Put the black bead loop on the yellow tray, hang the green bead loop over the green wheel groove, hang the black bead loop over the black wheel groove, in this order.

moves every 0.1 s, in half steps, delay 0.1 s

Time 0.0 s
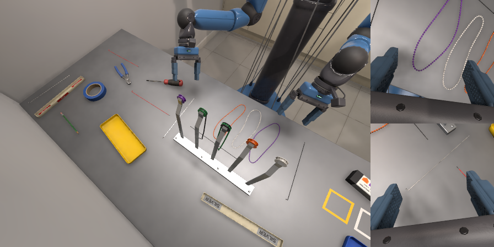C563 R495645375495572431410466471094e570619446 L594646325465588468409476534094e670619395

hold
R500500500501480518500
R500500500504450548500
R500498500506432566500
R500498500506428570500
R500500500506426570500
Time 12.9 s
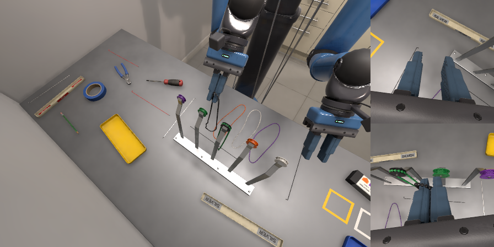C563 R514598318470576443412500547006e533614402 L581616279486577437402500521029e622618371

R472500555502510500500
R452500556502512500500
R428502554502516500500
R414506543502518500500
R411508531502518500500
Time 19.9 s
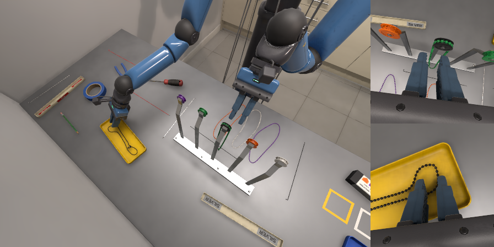C563 R408671338450582472450499587018e498608404 L531605304463576447418500557017e603614366

hold
hold
hold
hold
hold
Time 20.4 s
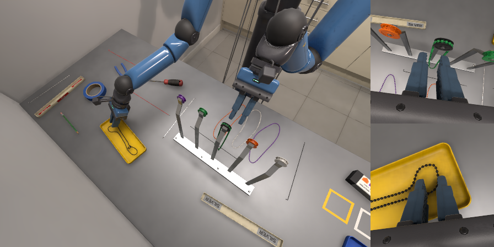C563 R408671338450582472450499587018e498607404 L531605304463576447418500557017e603614366

hold
hold
R508486504 L500516500
R516472509500500500506 L500536498
R524462509 L498550494
R524454501500500500532 L494556488
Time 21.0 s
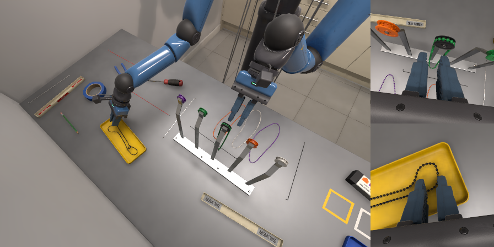C563 R409668339450582472450499587018e500609405 L531609304463576447418500557017e605615368

R524446489 L489548480
R523442479500500498523 L483534475
R517454481 L479520473
R511468484 L483512477
R504484494 L490506488
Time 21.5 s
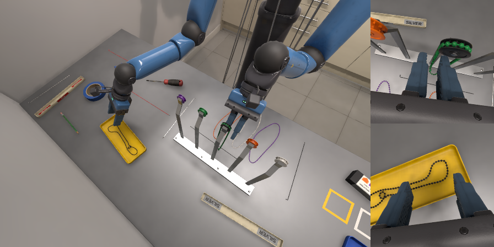C563 R416654336450582472450500587060e504611406 L527621298463577447418500557017e606615368

hold
hold
L502498500500500500482
hold
R500500498 L500500500
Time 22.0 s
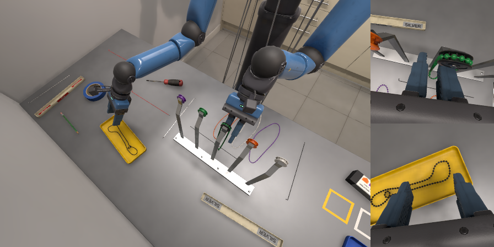C563 R416652335450582472450500587060e504610405 L526621296463576447418500557017e606615367

hold
hold
hold
hold
hold
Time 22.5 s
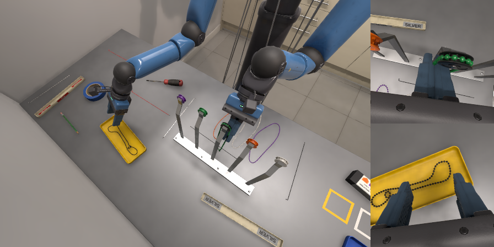C563 R416653335451582472450500587060e504610405 L526621296463577447418500557003e606615367

hold
hold
hold
hold
hold
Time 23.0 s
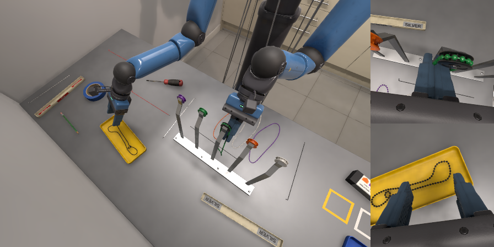C563 R416653335451582472450500587060e504610405 L526621296463577447418500557003e606615367

hold
hold
hold
hold
hold
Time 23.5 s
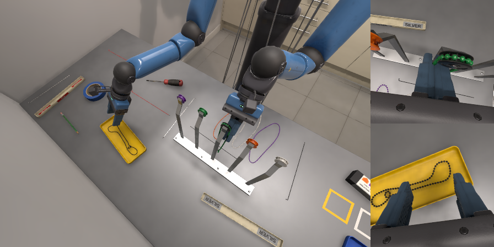C563 R416653335451582472450500587060e504610405 L526621296463577447418500557003e606615367

hold
hold
hold
L502498498
L512486494
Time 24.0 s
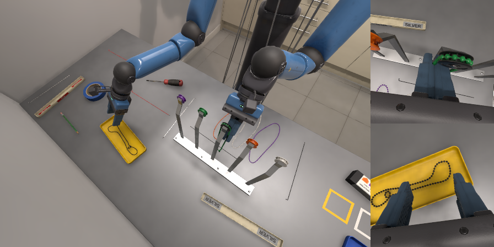C563 R416653335451582472450500587060e504610405 L526621296463577447418500557003e606615367

L522472491
L526454489
L524436489
L514426494
L504424498
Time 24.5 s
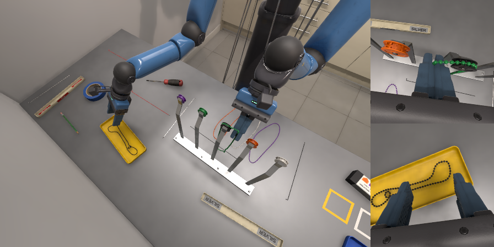C563 R416652335450582472450500587060e504610405 L531611294463576447418500557003e604614364

L494438504
L486458512
L483478515
L481492515
L484500513
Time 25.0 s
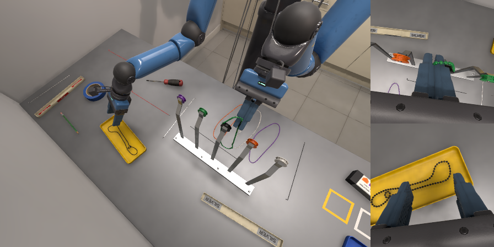C563 R416653335451582472450500587060e504610405 L529597296463577447418500557003e596610359

L486500514
L486500514
L486500512
L484498513
L483498517
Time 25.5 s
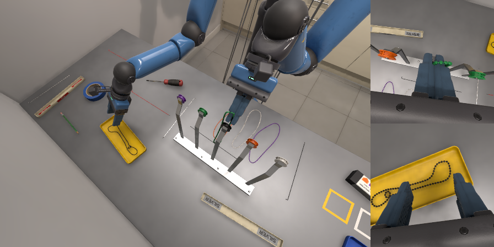C563 R416653335450582472450500587060e504610405 L525597299463577447418500557003e594609360

L487500522
L493500526502502500500
L499500526
L499500526500500500500
L485500525
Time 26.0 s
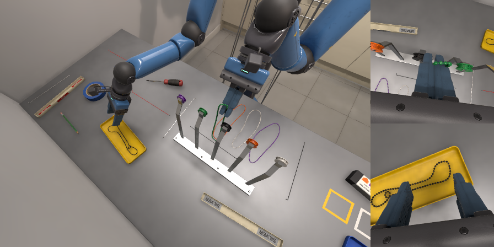C563 R416653335451582472450500587060e504610405 L522597305463577448418500558003e593609363

L473500523
L475500525
L487500528
L495500528
L497500526
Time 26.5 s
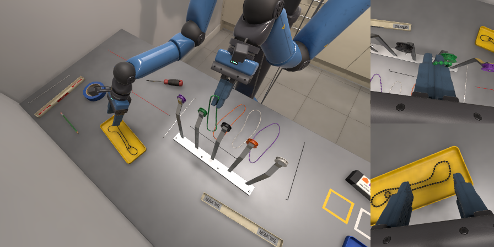C563 R416653335451582472450500587060e504610405 L517597312463577448418500557003e590609366

L487500524
L473500521
L471500517
L478498513
L488498508
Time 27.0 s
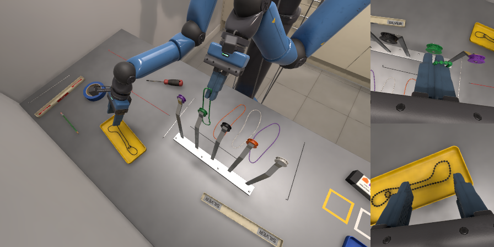C563 R416652335450582472450500587060e504610405 L513598318463577448418500557003e588608368

hold
hold
hold
hold
hold
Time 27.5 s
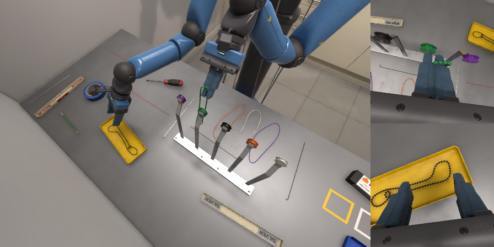C563 R416652335450582472450500587060e504610405 L511597319463577448418500557003e587608369

hold
hold
hold
hold
hold
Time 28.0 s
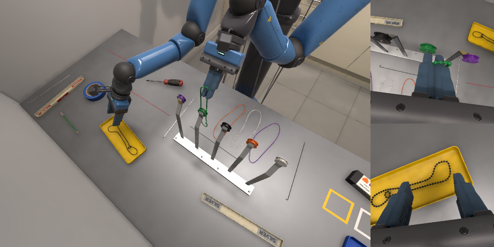C563 R416653335451582472450500587060e504610405 L511597319463577448418500557003e587608369

L496500494
L492502488
L490502486
L492502488
L496500492
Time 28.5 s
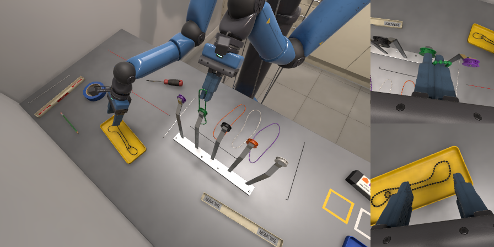C563 R416653335451582472450500587060e504610405 L510598317463577448418500557003e586607368

L498500496
L496500494
L492502490
L492502488
L494500486
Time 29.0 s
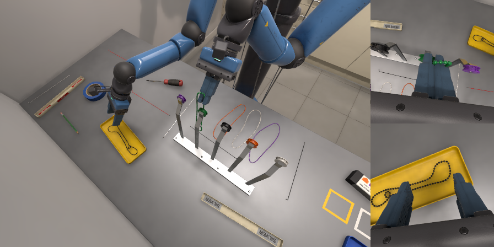C563 R416652335450582472450500587060e504610405 L508598315463577448418500557003e585607366

L507500482
L523500477
L535506473
L539514471
L529532477
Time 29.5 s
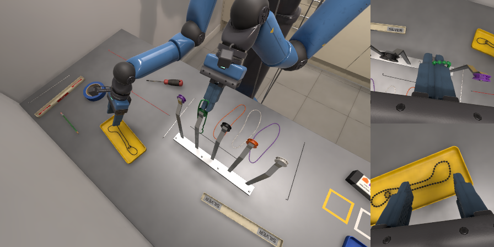C563 R416653335451582472450500587060e504610405 L512599309463577448418500557003e588607364

L517550485
L504560494
L494562502
L486556508
L482550511
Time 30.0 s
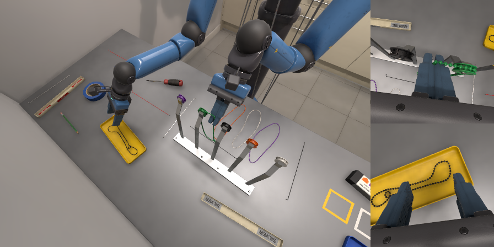C563 R416653335451582472450500587060e504610405 L515613306463577448418500557003e596612366

L480536513
L482524513
L490514508
hold
hold
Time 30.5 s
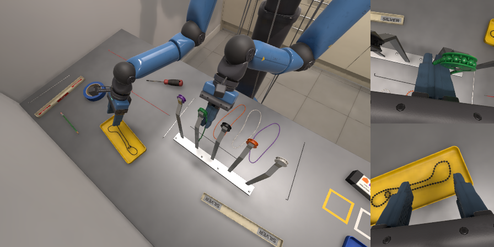C563 R416653335451582472450500587060e504610405 L511622308463577448418500557003e597613368

hold
hold
hold
hold
hold
